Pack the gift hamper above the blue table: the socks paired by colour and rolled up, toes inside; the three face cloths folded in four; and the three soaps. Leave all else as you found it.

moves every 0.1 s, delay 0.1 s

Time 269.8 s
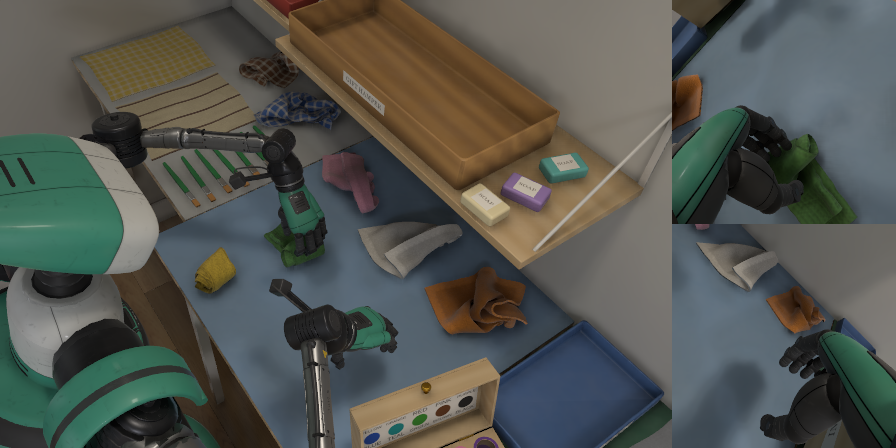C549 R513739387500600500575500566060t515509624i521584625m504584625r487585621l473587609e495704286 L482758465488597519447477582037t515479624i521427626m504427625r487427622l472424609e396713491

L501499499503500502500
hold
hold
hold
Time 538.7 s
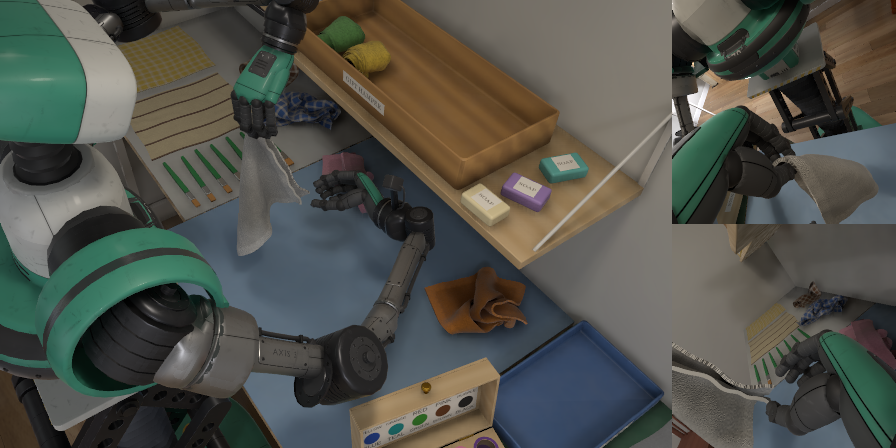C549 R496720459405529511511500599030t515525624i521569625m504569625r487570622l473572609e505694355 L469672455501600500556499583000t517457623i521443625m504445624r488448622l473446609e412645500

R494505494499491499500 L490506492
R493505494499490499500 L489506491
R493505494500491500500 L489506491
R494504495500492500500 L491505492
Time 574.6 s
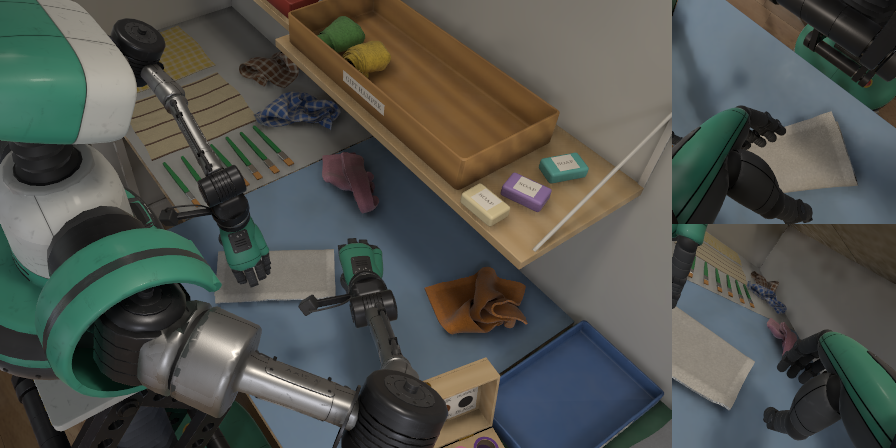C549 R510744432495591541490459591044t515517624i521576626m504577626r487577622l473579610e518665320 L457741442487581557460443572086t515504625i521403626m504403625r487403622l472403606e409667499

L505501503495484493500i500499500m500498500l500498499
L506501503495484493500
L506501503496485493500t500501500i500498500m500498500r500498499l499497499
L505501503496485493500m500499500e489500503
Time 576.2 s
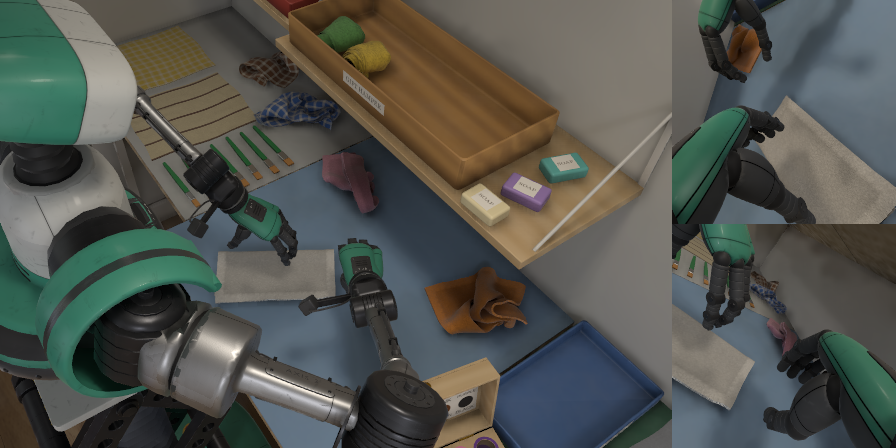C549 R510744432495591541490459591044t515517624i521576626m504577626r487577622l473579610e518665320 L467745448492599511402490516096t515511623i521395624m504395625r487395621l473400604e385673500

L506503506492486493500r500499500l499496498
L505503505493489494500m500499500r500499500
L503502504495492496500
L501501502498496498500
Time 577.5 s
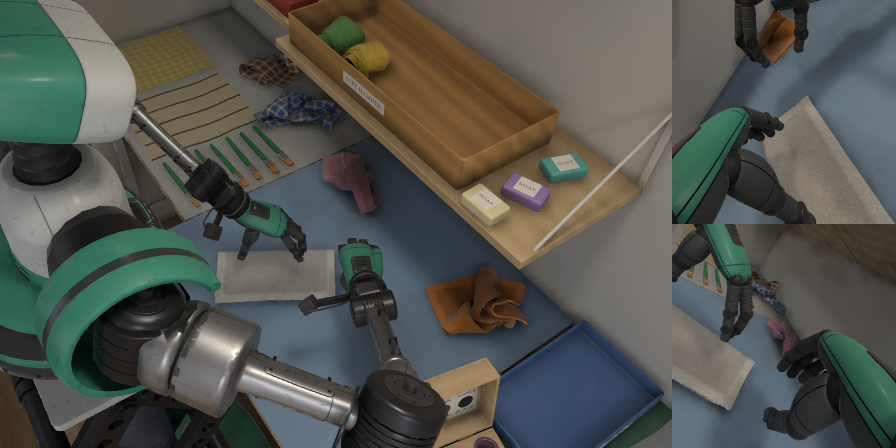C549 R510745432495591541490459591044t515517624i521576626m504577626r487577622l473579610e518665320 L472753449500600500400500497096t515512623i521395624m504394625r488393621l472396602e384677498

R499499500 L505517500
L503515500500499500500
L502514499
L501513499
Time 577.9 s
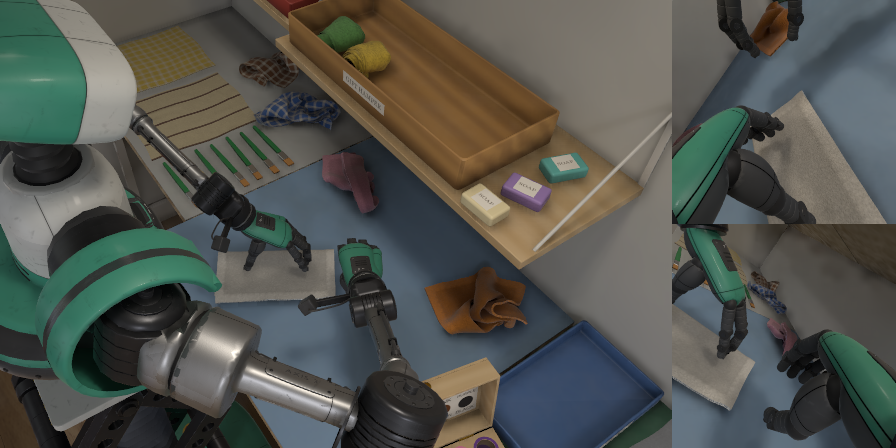C549 R509744432495591541490459591044t515517624i521576626m504577626r487577622l473579610e518665319 L474759449500600500400500496096t515512623i521395624m504394625r488393621l472396602e385680497

L500511500
L500509500
L500508500
L501506500
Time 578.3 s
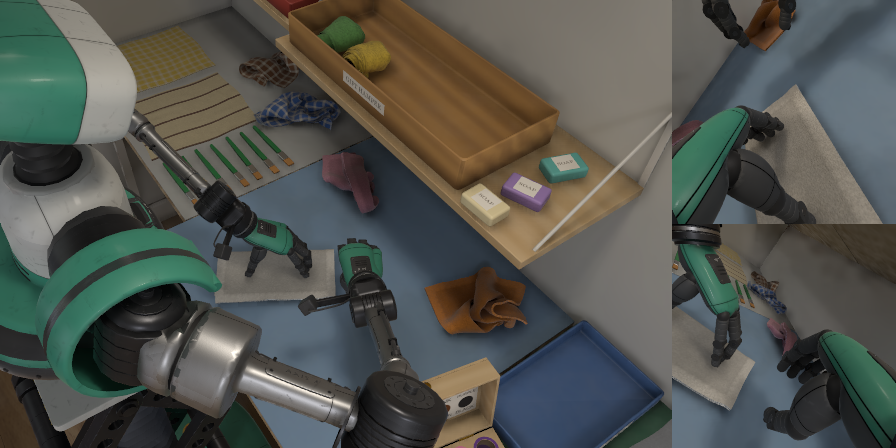C549 R510744432495591541490459591044t515517624i521576626m504577626r487577622l473579610e518665319 L474764449500600500400500495096t515512623i521395624m504394625r488393621l472396602e386683496

hold
L500501500
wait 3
L500500500
L500502500
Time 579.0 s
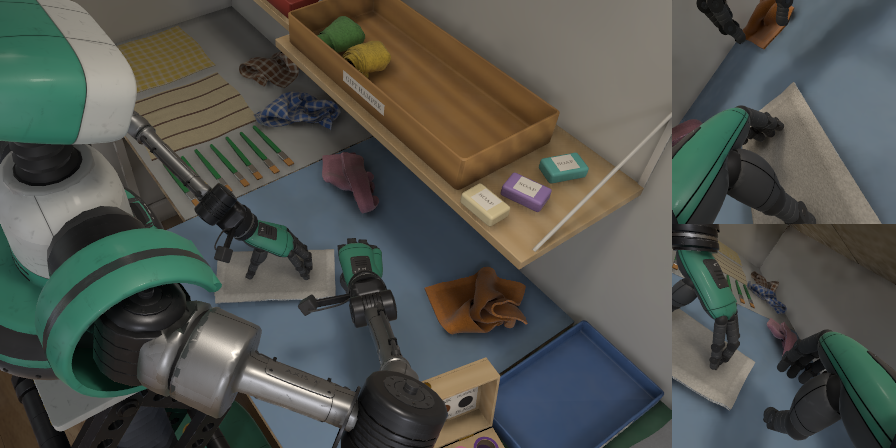C549 R510744432495591541490459591044t515517624i521576626m504577626r487577622l473579610e518665319 L474766449500600500400500495096t515512623i521395624m504394625r488393621l472396602e387684495

L500503500
L500503500m500499500
L500503500
Li500499500
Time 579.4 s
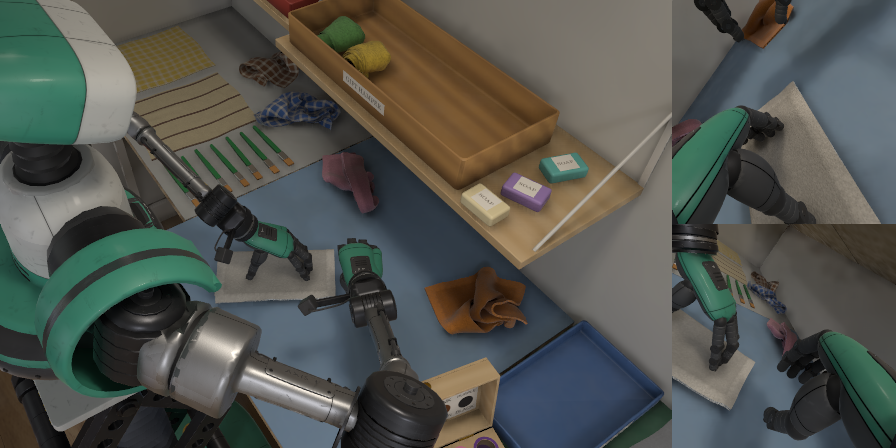C549 R510744432495591541490459591044t515517624i521576626m504577626r487577622l473579610e518665319 L474766449501600500400501495096t515512623i521395624m504394625r488393621l472396602e387684495

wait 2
Lt500497501i500501501m500501500r500505500l500503502
L500503500t500489503i500505502m500503500r500506500l500504502
Lt500481504i500509503m500505501
L499502500t500481504i500510503m500507501r500505500l500503502
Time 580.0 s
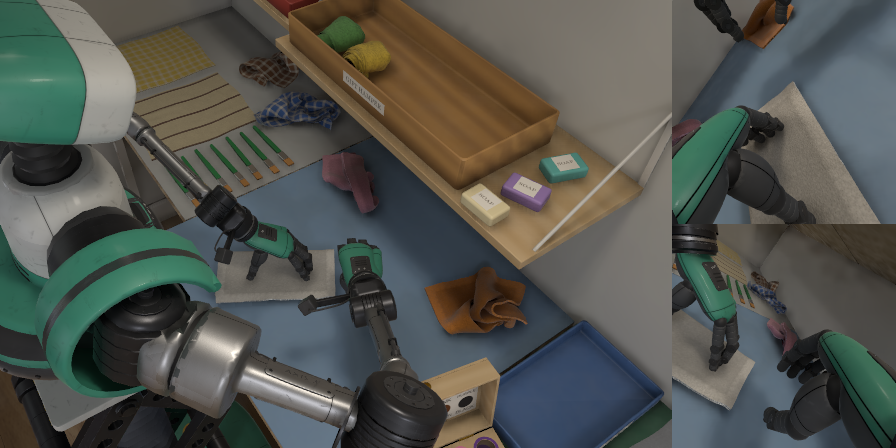C549 R510744432495591541490459591044t515517624i521576626m504577626r487577622l473579610e518665319 L475767449501600500400501495096t515508624i521397625m504395625r488398621l472399604e387684495

Lt501484502i500509502
Lt501487501i500507501m500506500
Lt501489501i500506501l501502501
L499503501t501489500i500506500m500505500r500503500l501502501
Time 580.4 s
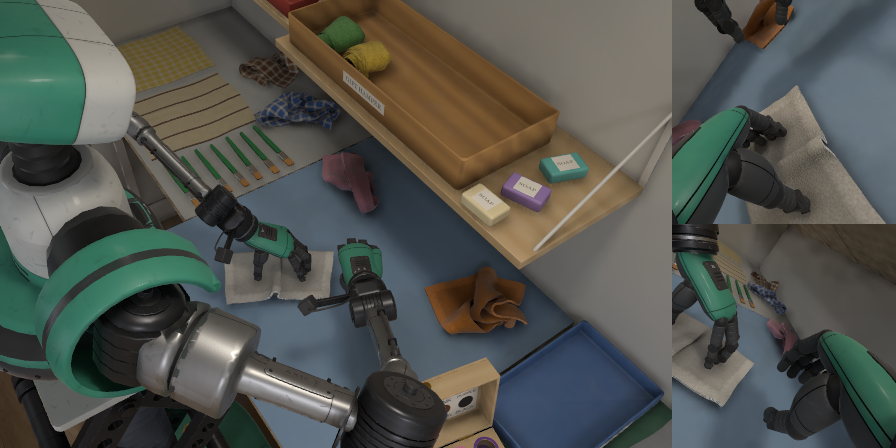C549 R509744432495591541490459591044t515517624i521576626m504577626r487577622l473579610e518665319 L474766449501600500400501495075t515493627i521406627m504402626r488402621l472402606e387684495

Li500506500l500503501
Li500505500m500503500r500503500l500502501
L499502500t500493499i500505500m500503500r500503500l500502501
Lm500503500l500502501
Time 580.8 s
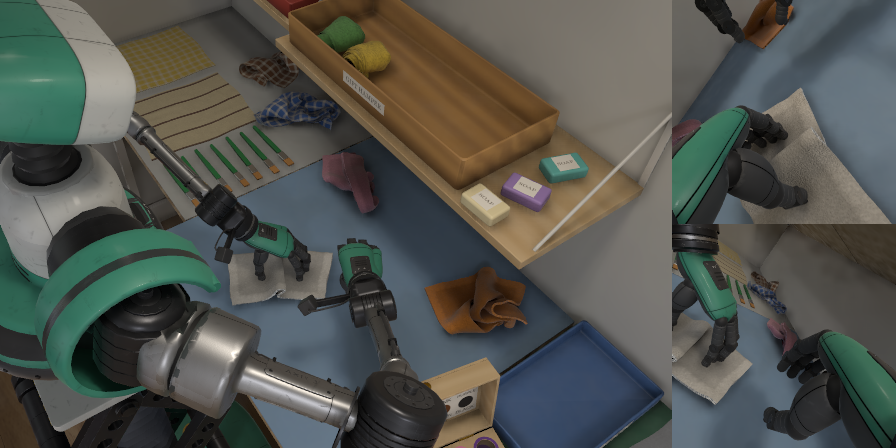C549 R509744432495591541490459591044t515517624i521576626m504577626r487577622l473579610e518665319 L474766449500600500400500495064t515487627i521410627m504406626r488406621l472405607e387684495

Lt501494499i500505500m500504500r500503500l500503501
L500503500t501494498i500506499m500505499r500504500l500504501
Lt501493498i500507499m500505500r500505500l500504501
Lt501489497i500512498m500512499r500509500l500507501
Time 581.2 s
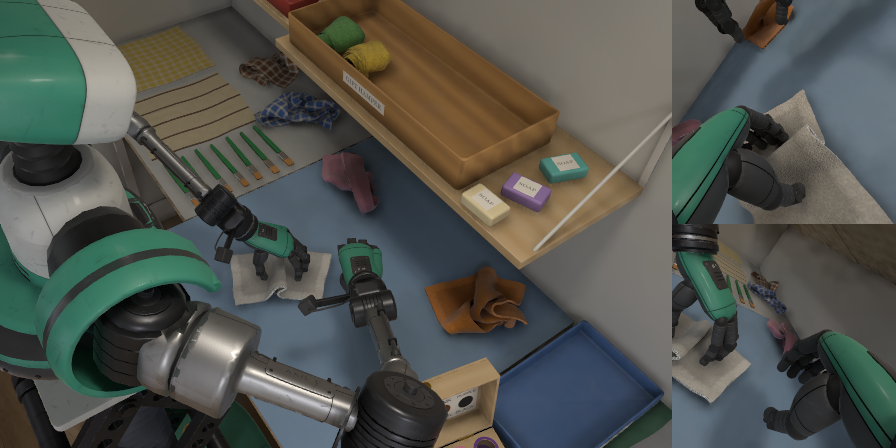C549 R510744432495591541490459591044t515517624i521576626m504577626r487577622l473579610e518665319 L475766449501600500400501495052t516480625i521415626m504411625r488410621l472409608e387684495

Lt500493498i500509499m500510500r500506500l500504501
Lt499504500i500502500m500504500r500502500
Lt499516501i500493500m500496501r500498500l500498500
Lt499518501i500491500m500494501r500497500l500498500
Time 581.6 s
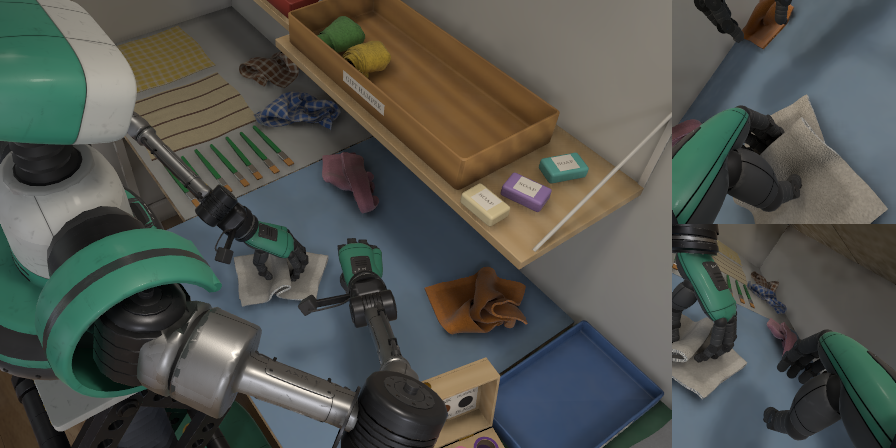C549 R510744432495591541490459591044t515517624i521576626m504577626r487577622l473579610e518665319 L475766449501600500400501495038t516474623i521423625m504420625r488417621l472414609e387684495

Lt500516501i500491500m500494501l500498500
Lt500512500i500493500
Lt500508500m500496500
Lt500505499
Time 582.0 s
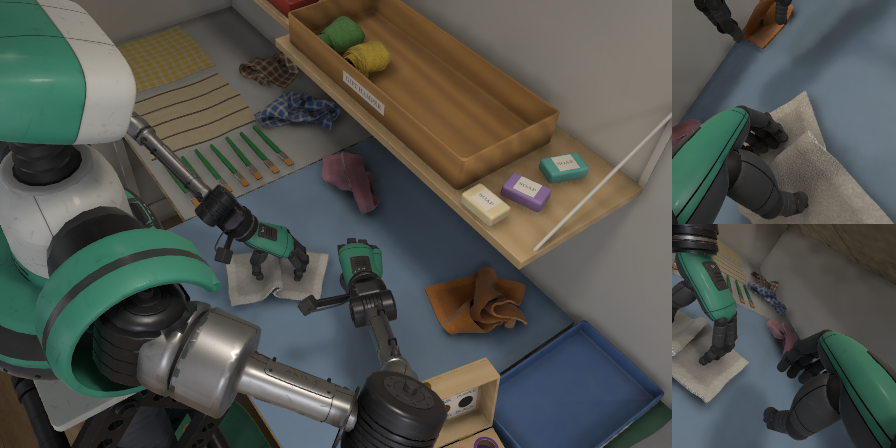C549 R510744432495591541490459591044t515517624i521576626m504577626r487577622l473579610e518665319 L474766449501600500400501495066t515494625i521413625m504414625r488414621l472411609e387684495

Lt500501500i500499500m500499500r500503500l500504500
Lt501491500i500504500m500503500r500505500l500505500
L499503500t501482500i500509500m500506500
Lt501478499i500511500m500507500
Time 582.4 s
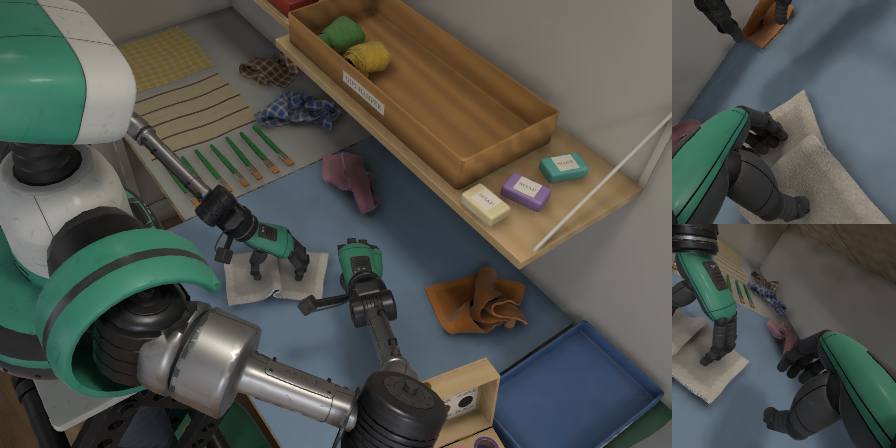C549 R510744432495591541490459591044t515517624i521576626m504577626r487577622l473579610e518665319 L474766449501600500400501495064t515493624i521414625m504414625r488417621l472416610e387684495

Lt501480497i500512499m500508499r500504500l500504500
Lt500489498i500509499m500509499r500508500l500508500
Lt500497500m500506500r500506500l500506500
Lt500506501i500499500m500500501r500501500l501500500
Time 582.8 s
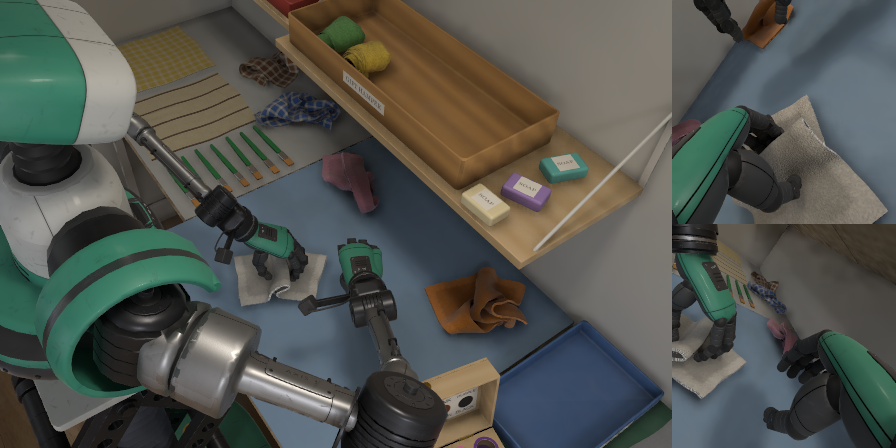C549 R510744432495591541490459591044t515517624i521576626m504577626r487577622l473579610e518665319 L474767449501600500400501495033t516472622i521426625m504423624r488424621l472422609e387684495

Lt499513502i500494501m500496501r500495500l500495500
Lt499514502i500493501m500495501r500494500l500494500
L499502501t499513501i500493501m500494501
Lt500510500i500494500
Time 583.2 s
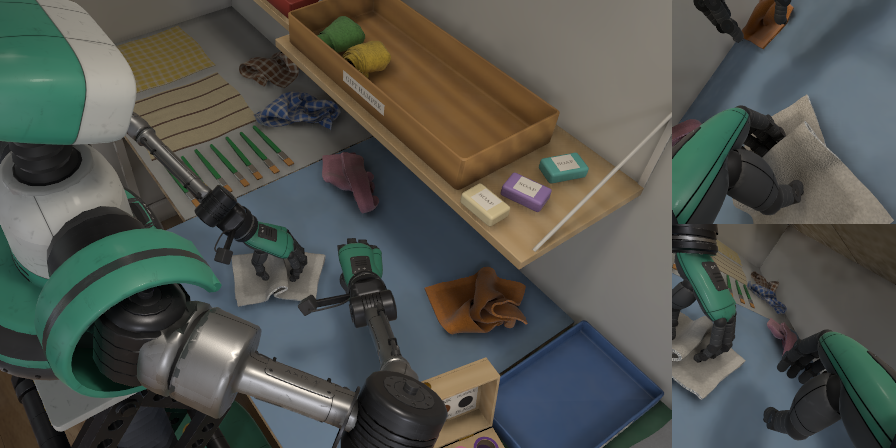C549 R509744432495591541490459591044t515517624i521576626m504577626r487577622l473579610e518665319 L474766449501600500400501495044t515481624i521422625m504422625r488421621l472418610e387684495

Lt500508500m500496501
hold
Lt500496500i500501500m500501500r500505500l500504500
Lt501486499i500506500m500503500l500506500
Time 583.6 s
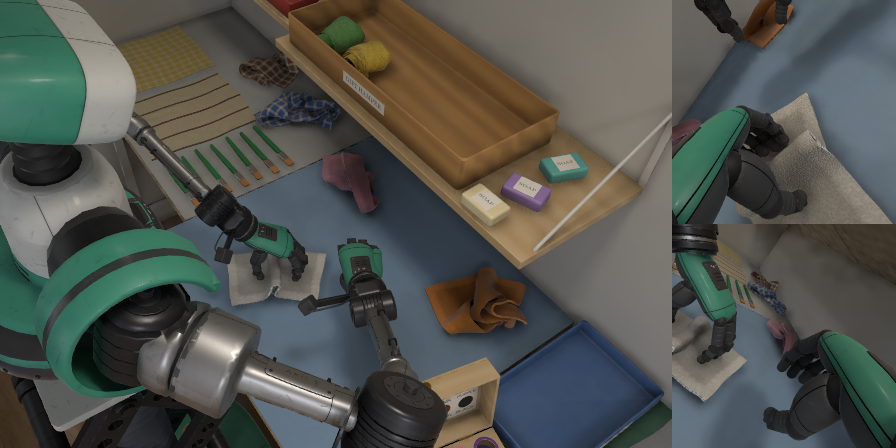C549 R510744432495591541490459591044t515517624i521576626m504577626r487577622l473579610e518665319 L474766449501600500400501495057t515490625i521418625m504419625r488419621l472417609e387684495

Lt501478497i500510499m500505499
Lt502479496i500511499m500506499r500502500
Lt501484497i500511499m500507499r500505500l500504500
Lt500494499i500506499m500506500r500506500l500506500
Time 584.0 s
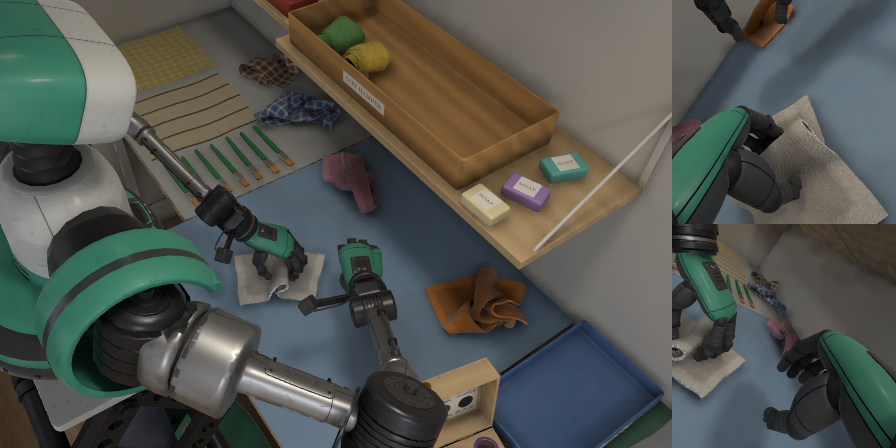C549 R510744432495591541490459591044t515517624i521576626m504577626r487577622l473579610e518665319 L474766449501600500400501495028t516469622i521428625m504424624r488424621l472423609e387684495

L499503500t500501501i500503500m500505500r500507500l500506500
Lt499504502r500506500l500505500
Lt499505502m500502501l500504500
Lt499505502r500503500l500503500
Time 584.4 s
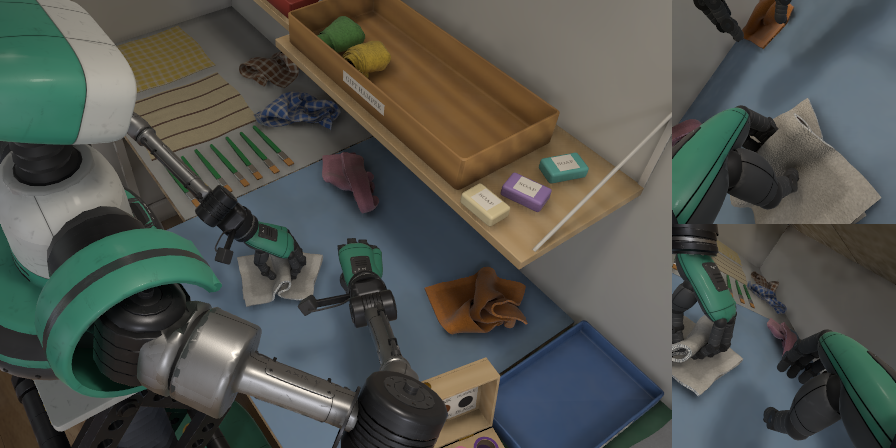C549 R510744432495591541490459591044t515517624i521576626m504577626r487577622l473579610e518665319 L475767449501600500400501495022t516467622i521432624m504429624r488431621l472429609e387684495

Lt500504501i500499501r499501500l500501500
Lt500507501i500497501m500499500r499497500l500497500
Lt500509501i500495501m500497501r500494500l500493500
Lt500509501r500493500l500493500
Lt500508501i500495501m500497501
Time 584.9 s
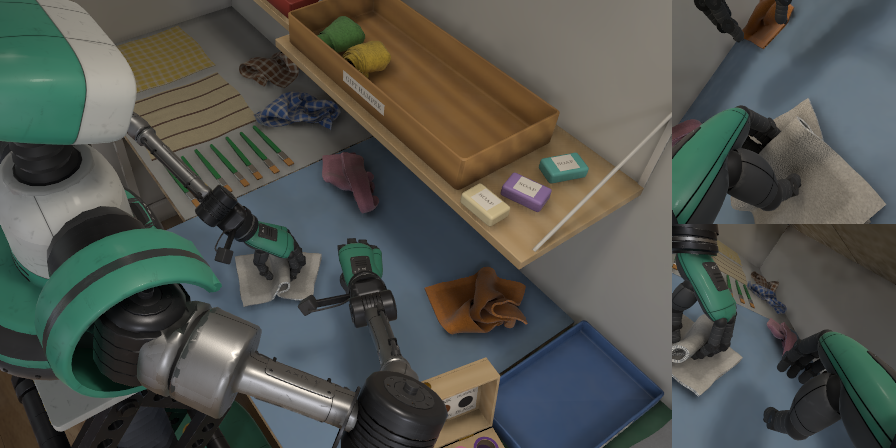C549 R510744432495591541490459591044t515517624i521576626m504577626r487577622l473579610e518665319 L475766449501600500400501495030t515474624i521430625m504429625r487429621l472427610e387684495

Lt500507501
Li500496500m500497500
Lt500505501i501496500m500497501
L499503500t500497500i500502500m500500501r500506500l500505500
Lt500490498i500506499m500502500r500508500l500507500
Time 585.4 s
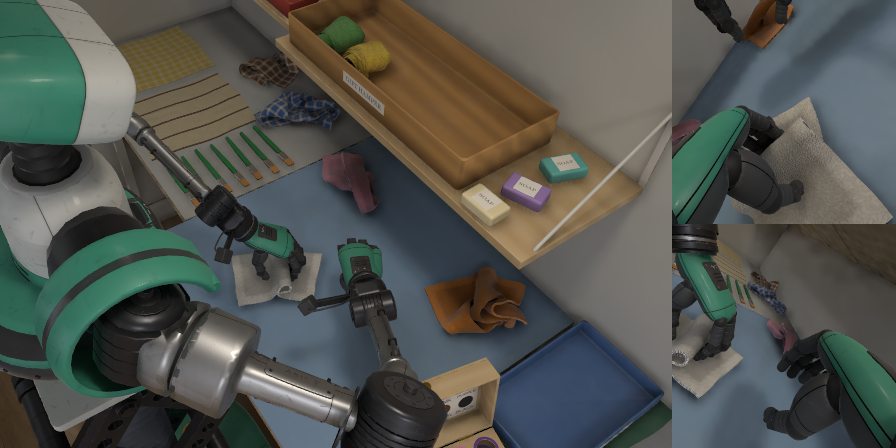C549 R509744432495591541490459591044t515517624i521576626m504577626r487577622l473579610e518665319 L474766449501600500400501495038t515480625i521427625m504427625r487426621l472424610e387684495

Lt501483496i500510498m500504499r500506500
L499503500t501483496i500510498m500505499l500503500
Lt501486496i500508498m500505499r500502500l500502500
Lt501490498i500506499m500504500r500503500l500503500
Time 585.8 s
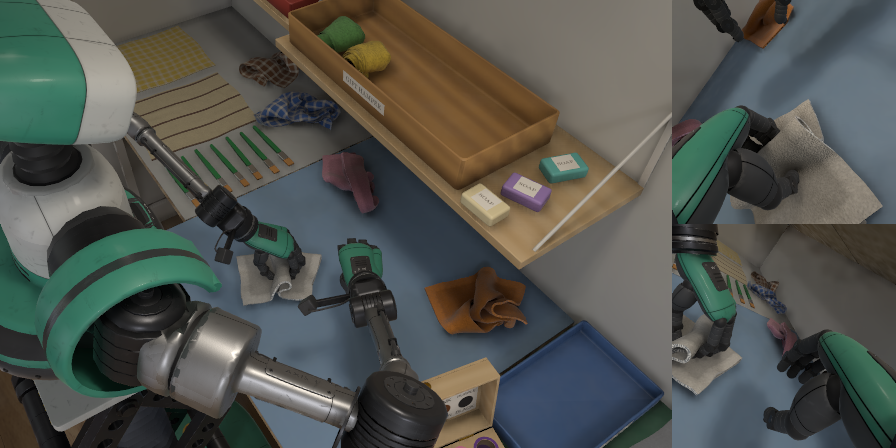C549 R510744432495591541490459591044t515517624i521576626m504577626r487577622l473579610e518665319 L474767449501600500400501495016t516465621i521436624m504431624r487433622l472431610e387684495

Lt501495499r500503500l500503500
L499503500t501498500i500503500r500503500l500503500
Lt500501500i500502500r500503500l500503500
Lt500502501i500501501
Li500501500r500502500
Lt500499500i500502500
Lt501493498i500504499m500503500l500501500
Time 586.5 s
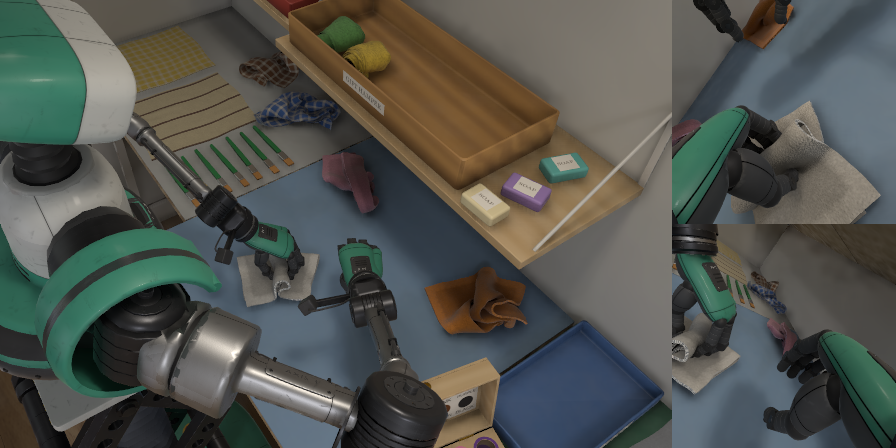C549 R510744432495591541490459591044t515517624i521576626m504577626r487577622l473579610e518665319 L475767449501600500400501495012t515464622i521439624m504436624r487439622l472437610e387684495

Lt501487496i499508498m500505499r500501500
Lt501487496
Lt501487496i500508498m500504499r500502500l500501500
Li500508498m500504499l500502500
Lr500502500
Lt502487495m500505499
Li500509497r500502500
Ll501501500
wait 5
L499500500
L499497500
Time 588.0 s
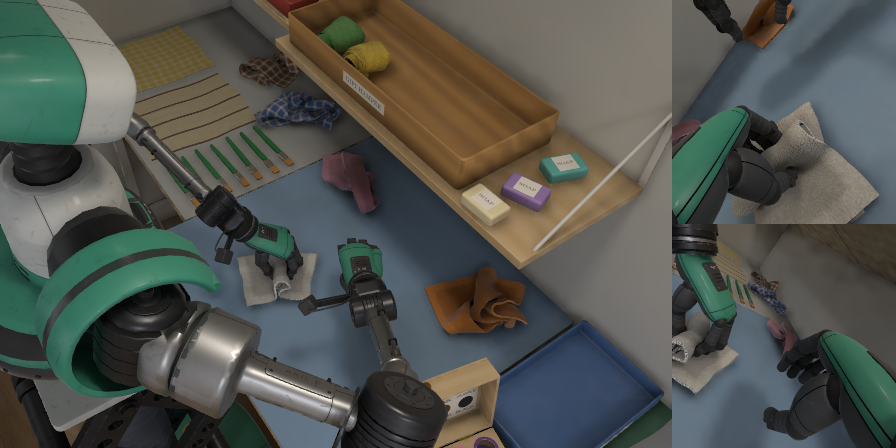C549 R510744432495591541490459591044t515517624i521576626m504577626r487577622l473579610e518665319 L475767449501600500400501495010t515463622i521439624m504438624r487441622l473440610e387684495

L499493500
L499489500t501486495
L500486500
L500485501
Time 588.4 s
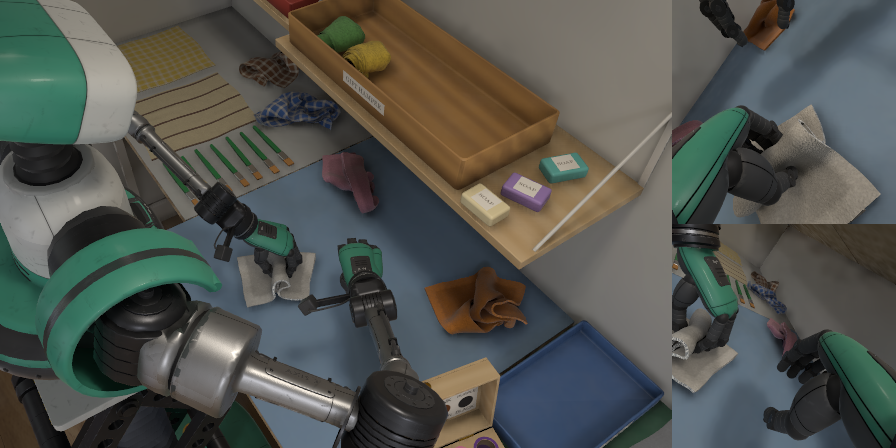C549 R510744432495591541490459591044t515517624i521576626m504577626r487577622l473579610e518665319 L474763449500600500400500495010t515463622i522439624m504438624r487442622l473440610e386683496

L500484500
L500483500500499499500
L501482500500498498500i499509498m501504499
L502481500500498496500l500501500
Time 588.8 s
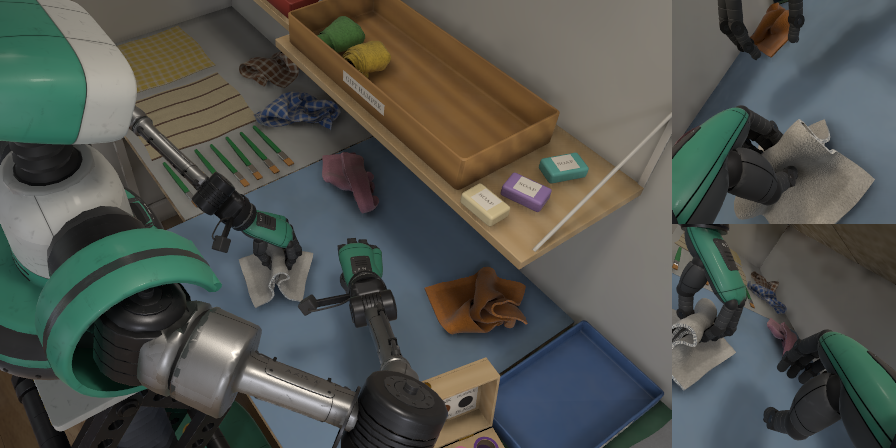C549 R510744432495591541490459591044t515517624i521576626m504577626r487577622l473579610e518665319 L474756449501600500400501494009t515463622i522439624m504438624r487442622l473440610e384680497

L502479500501497495500i499510497r500501500
L503478500501497495500m500505499r500502500
L504477500500497495500t502485495
L505477499500497496500e500494503
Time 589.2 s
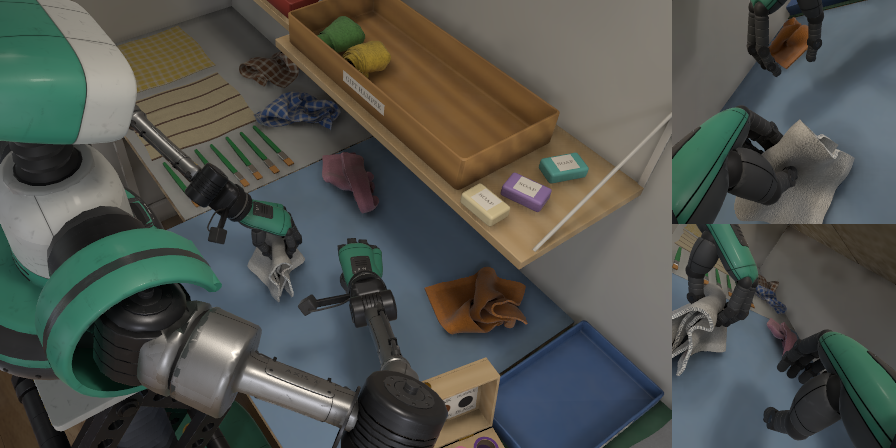C549 R510744432495591541490459591044t515517624i521576626m504577626r487577622l473579610e518665319 L476747449508600501401508490009t515463623i521440625m504439625r487442622l473441610e382679498

L504481499500498497500i499510497l500501500e501494503
L503486500501498497500i499511497m500505498r500502499
L502492500t502485495
Lt502484494l500501500
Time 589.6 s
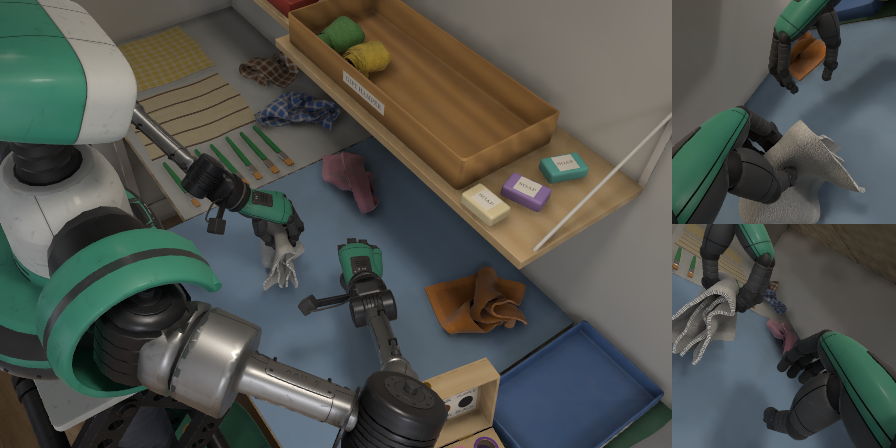C549 R510744432495591541490459591044t515517624i521576626m504577626r487577622l473579610e518665319 L477741449513599502402513488009t515463623i521439625m504439625r487443622l473442610e382677499

Lm500506498
Li500512496
hold
Lr501502500l500501500
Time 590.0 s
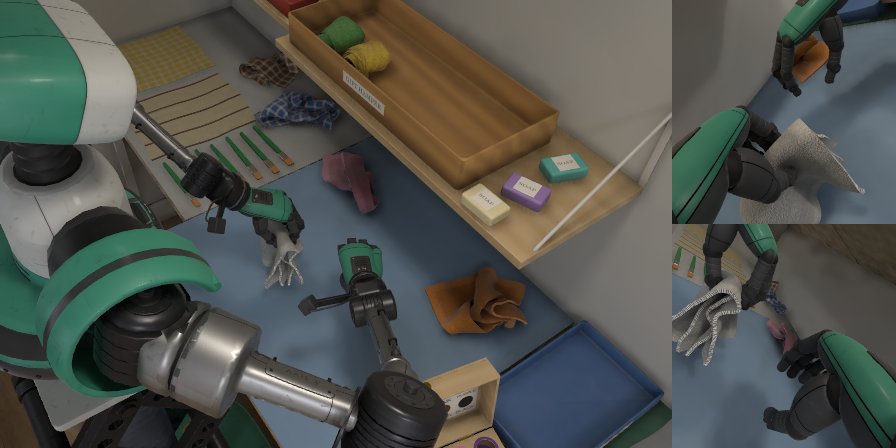C549 R510744432495591541490459591044t515517624i521576626m504577626r487577622l473579610e518665319 L478740449513599502402513487008t515463623i521440626m504439625r487444622l473443610e382677499

hold
hold
hold
hold
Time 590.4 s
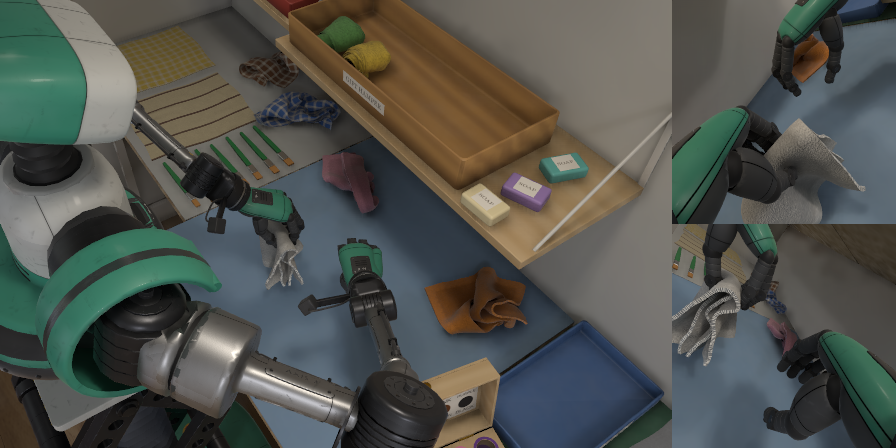C549 R510744432495591541490459591044t515517624i521576626m504577626r487577622l473579610e518665319 L478740449513599502402513487008t515463623i521440626m504439625r488445622l473444609e382677499

hold
hold
hold
hold
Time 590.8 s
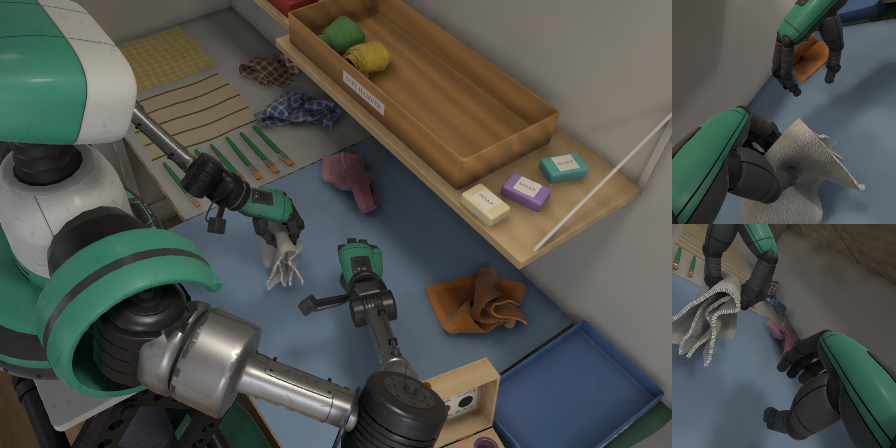C549 R510744432495591541490459591044t515517624i521576626m504577626r487577622l473579610e518665319 L478740449513599502402513487008t515463623i521440626m504439625r488445622l473444609e382677499

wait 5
L502492498500499499500
L505484496500498498500
L509474493500496497500
L511467491501495497500
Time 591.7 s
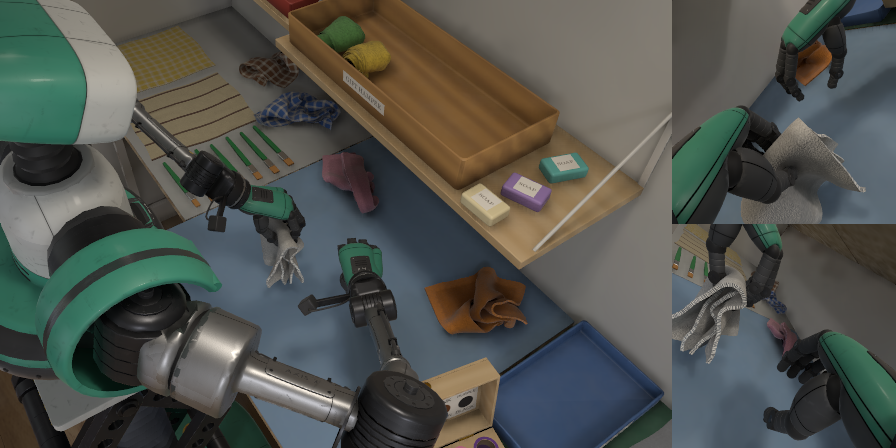C549 R510744432495591541490459591044t515517624i521576626m504577626r487577622l473579610e518665319 L479737448515599502402515486008t515463623i521440626m504439625r488445622l473444609e383677499

L512463490501494496500
L512464490501494496500e522499500
L512464490501494496500
L511463490501494496500
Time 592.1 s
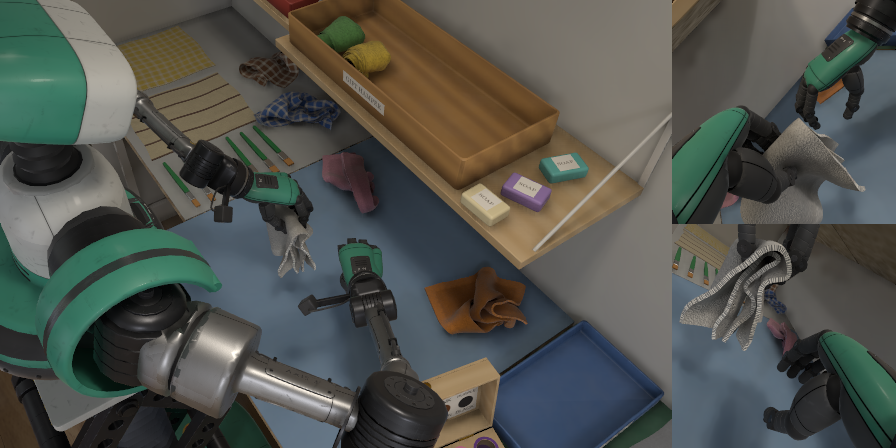C549 R510744432495591541490459591044t515517624i521576626m504577626r487577622l473579610e518665319 L484721444520598505405521477008t515463623i521440626m504439625r488445622l473444609e393677498

L510463489501494496500
L510463489501494496500
L509464489502495495500e531495494
L509464489502495495500
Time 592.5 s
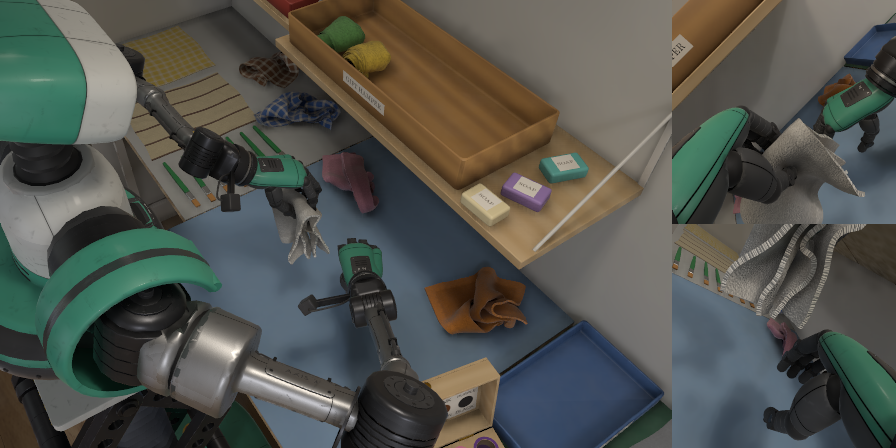C549 R510744432495591541490459591044t515517624i521576626m504577626r487577622l473579610e518665319 L488707440525597508408526470008t514462623i521440626m504439626r488445622l473444609e402678497

L509463489502495495500
L508463489503495495500
L508463489503495494500
L508463488503495494500e533488488
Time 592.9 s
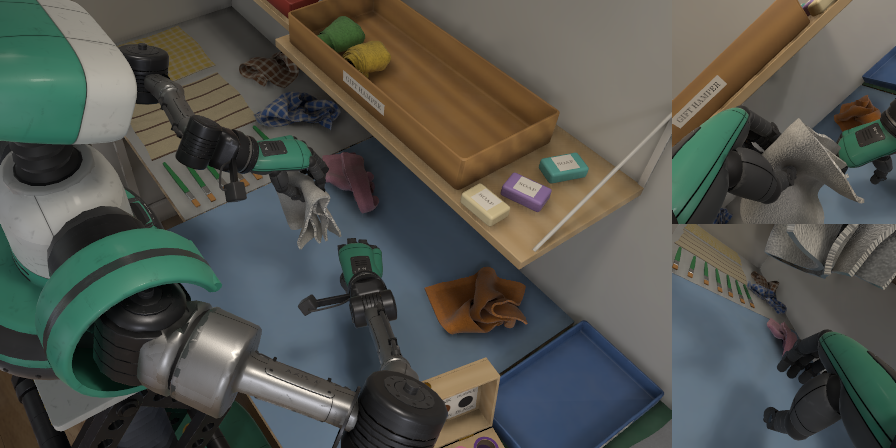C549 R510744432495591541490459591044t515517624i521576626m504577626r487577622l473579610e518665319 L492691436531594513413534465008t514462623i522439626m504439626r488445622l473444609e415675494

L508463489503495494500e533484487
L508463489503495494500e532483485
L508463489502495495500e530483484
L508463489502495495500e527473486
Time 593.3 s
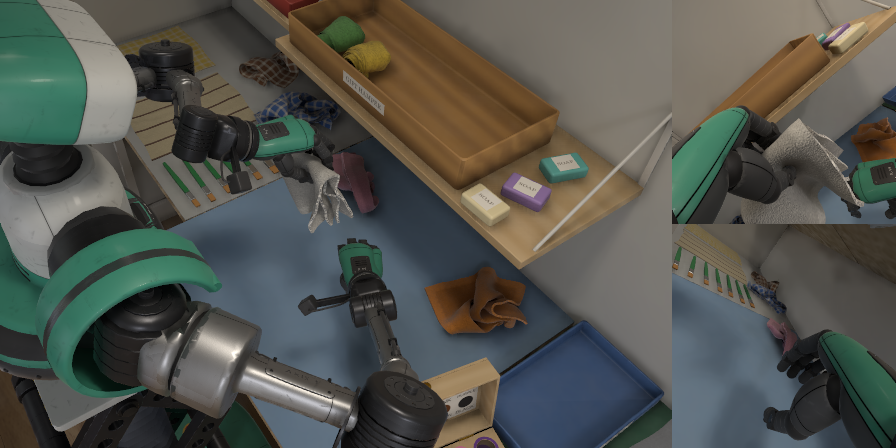C549 R510744432495591541490459591044t515517624i521576626m504577626r487577622l473579610e518665319 L496674431538590519419543459008t514462623i522439626m504439626r488445622l473444609e432668486

L509463491503496494500e521458492
L510462493504497493500e515449495
L513460495505497492500e512455493
L516459497504497492500e508460493
